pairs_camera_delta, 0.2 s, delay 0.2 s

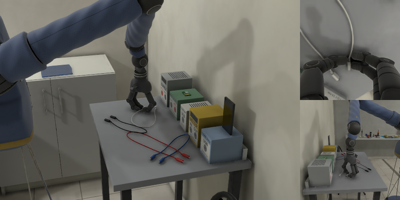R -40 51 1786, 3 90 44, -84 -22 50, 7, tips 0 -17 158, 15 12 159, -15 12 160. Camera 778, 0 -91 -41

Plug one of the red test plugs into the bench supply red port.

position x=+1 y=+3 z=+0 rotation rx=+0.0 ry=+0.0 rz=-0.2 grip=-2 thumb thumb_x=+0 thumb_y=+0 thumb_z=+0 index index_x=+0 index_y=-5 index_z=+1 middle middle_x=+0 middle_y=+0 middle_z=+0
